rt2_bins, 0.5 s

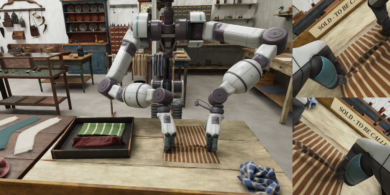R 676 22 822, 0 0 -100, 99 15 0, 0, tips 19 46 154, 25 65 155, 5 63 154. L 665 222 822, 0 1 -100, -99 13 0, 0, tips 19 -46 154, 26 -64 155, 6 -64 155. Base. Camera 1499 11 1402, -93 -11 -36, -11 99 -2

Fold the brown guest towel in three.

0 122 127 128 128 128 128 255 128 128 128 128 128 128 128 128 128 128 128 128 128 128 128 255 128 128 128 128 128 128 128 128 128 128 128 128
